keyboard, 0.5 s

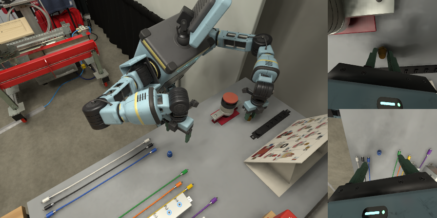R 34 703 450, 0 100 0, 79 0 -61, 86. L 438 859 650, 0 100 0, 96 0 29, 29. Base. Camera 884, -3 77 64, 100 4 0

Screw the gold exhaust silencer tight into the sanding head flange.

L> a1 r25 x29
